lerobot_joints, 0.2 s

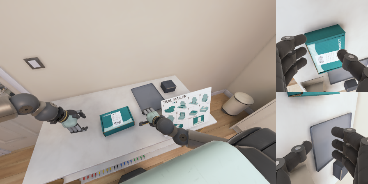R joints -11 50 -39 135 22 -63 38, 447 -211 972, 71 4 -71, 71 3 71, 33, tips 0 -26 145, 23 24 146, 0 25 146, -23 24 146. L joints 103 50 -122 115 -49 -4 -42, 513 189 1016, 19 -25 -95, 95 -21 24, 52, tips 0 36 145, 23 -34 147, 0 -34 147, -23 -34 147. Torso joints 871. Base. Head -20 47. Camera 130 -29 1598, 64 -23 -73, -34 -94 0
{"right_j1.pos": -11.5, "right_j2.pos": 50.2, "right_j3.pos": -38.6, "right_j4.pos": 135.5, "right_j5.pos": 21.6, "right_j6.pos": -62.7, "right_j7.pos": 37.7, "right_grip.pos": 26, "right_thumb_x.pos": 0.0, "right_thumb_y.pos": -26.2, "right_thumb_z.pos": 144.8, "right_index_x.pos": 23.0, "right_index_y.pos": 24.1, "right_index_z.pos": 146.4, "right_middle_x.pos": 0.0, "right_middle_y.pos": 24.5, "right_middle_z.pos": 146.5, "right_ring_x.pos": -23.0, "right_ring_y.pos": 24.2, "right_ring_z.pos": 146.3, "left_j1.pos": 103.0, "left_j2.pos": 50.0, "left_j3.pos": -122.1, "left_j4.pos": 114.9, "left_j5.pos": -48.5, "left_j6.pos": -4.4, "left_j7.pos": -42.4, "left_grip.pos": 41, "left_thumb_x.pos": 0.0, "left_thumb_y.pos": 35.6, "left_thumb_z.pos": 144.8, "left_index_x.pos": 23.0, "left_index_y.pos": -34.0, "left_index_z.pos": 146.8, "left_middle_x.pos": 0.0, "left_middle_y.pos": -34.2, "left_middle_z.pos": 146.8, "left_ring_x.pos": -23.0, "left_ring_y.pos": -33.8, "left_ring_z.pos": 146.7, "t1.pos": 871.4, "forward.pos": 0.0, "left.pos": 0.0, "turn_left.pos": 0.0, "pan.pos": -20.0, "tilt.pos": 47.0}

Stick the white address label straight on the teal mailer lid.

{"right_j1.pos": -11.5, "right_j2.pos": 50.1, "right_j3.pos": -38.7, "right_j4.pos": 135.4, "right_j5.pos": 21.7, "right_j6.pos": -62.5, "right_j7.pos": 37.5, "right_grip.pos": 26, "right_thumb_x.pos": 0.0, "right_thumb_y.pos": -26.6, "right_thumb_z.pos": 144.8, "right_index_x.pos": 23.0, "right_index_y.pos": 23.7, "right_index_z.pos": 146.3, "right_middle_x.pos": 0.0, "right_middle_y.pos": 23.9, "right_middle_z.pos": 146.4, "right_ring_x.pos": -23.0, "right_ring_y.pos": 23.9, "right_ring_z.pos": 146.3, "left_j1.pos": 103.0, "left_j2.pos": 49.9, "left_j3.pos": -122.0, "left_j4.pos": 114.9, "left_j5.pos": -48.5, "left_j6.pos": -4.5, "left_j7.pos": -42.2, "left_grip.pos": 42, "left_thumb_x.pos": 0.0, "left_thumb_y.pos": 35.7, "left_thumb_z.pos": 144.9, "left_index_x.pos": 23.0, "left_index_y.pos": -33.8, "left_index_z.pos": 146.8, "left_middle_x.pos": 0.0, "left_middle_y.pos": -33.8, "left_middle_z.pos": 146.9, "left_ring_x.pos": -23.0, "left_ring_y.pos": -33.5, "left_ring_z.pos": 146.7, "t1.pos": 871.5, "forward.pos": 0.0, "left.pos": 0.0, "turn_left.pos": 0.0, "pan.pos": -19.9, "tilt.pos": 47.0}
